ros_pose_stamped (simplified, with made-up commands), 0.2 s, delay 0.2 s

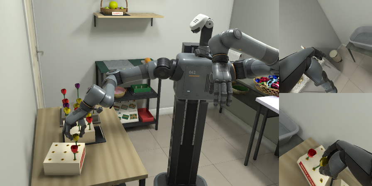R 438 -647 168, 0 -1 -100, 41 -91 1, 28, tips 17 22 123, 25 66 125, 6 67 125, -13 42 57. L 526 -53 430, 0 0 -100, -100 0 0, 96, tips 17 13 122, 29 -106 123, 6 -107 125, -18 -107 121. Base. Camera 1461 -362 828, -92 1 -39, -1 100 4
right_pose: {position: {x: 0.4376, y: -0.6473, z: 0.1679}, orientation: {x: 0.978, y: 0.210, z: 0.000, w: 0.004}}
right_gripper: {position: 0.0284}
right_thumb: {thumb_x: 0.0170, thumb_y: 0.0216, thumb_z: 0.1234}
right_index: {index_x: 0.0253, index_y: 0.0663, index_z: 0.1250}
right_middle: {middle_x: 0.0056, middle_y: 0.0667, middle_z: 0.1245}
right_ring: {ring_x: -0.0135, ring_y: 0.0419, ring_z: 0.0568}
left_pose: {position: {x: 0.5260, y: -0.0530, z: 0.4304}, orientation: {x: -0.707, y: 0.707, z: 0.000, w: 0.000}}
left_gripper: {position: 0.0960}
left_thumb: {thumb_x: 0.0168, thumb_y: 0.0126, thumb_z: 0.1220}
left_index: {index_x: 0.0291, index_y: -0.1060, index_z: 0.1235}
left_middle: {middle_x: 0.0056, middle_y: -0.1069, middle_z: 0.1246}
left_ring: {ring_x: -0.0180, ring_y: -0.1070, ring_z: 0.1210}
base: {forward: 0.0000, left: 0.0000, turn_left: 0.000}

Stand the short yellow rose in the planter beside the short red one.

right_pose: {position: {x: 0.4370, y: -0.6477, z: 0.1578}, orientation: {x: 0.978, y: 0.210, z: 0.001, w: 0.004}}
right_gripper: {position: 0.0139}
right_thumb: {thumb_x: 0.0180, thumb_y: 0.0327, thumb_z: 0.1213}
right_index: {index_x: 0.0253, index_y: 0.0608, index_z: 0.1238}
right_middle: {middle_x: 0.0056, middle_y: 0.0620, middle_z: 0.1228}
right_ring: {ring_x: -0.0134, ring_y: 0.0424, ring_z: 0.0567}
